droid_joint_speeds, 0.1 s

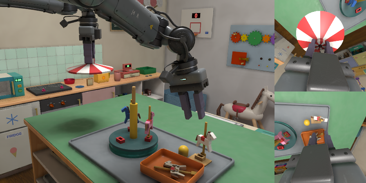R joints -11 -10 -14 86 57 -59 -56, 341 -204 161, 13 -22 -97, 21 -95 25, 28. L joints -26 -2 3 119 -14 -93 -34, 279 236 274, 0 0 -100, -71 -71 0, 35. Torso joints 749. Base. Camera -203 -550 398, 66 71 -27, 73 -68 1

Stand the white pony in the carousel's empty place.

[0.03, 0.47, -0.46, 0.02, -0.24, -0.33, 0.76, 0.70, 0.01, 0.00, 0.00, -0.02, 0.00, 0.01, 0.00, 0.78, 0.004, 0.000, 0.000, 0.00]
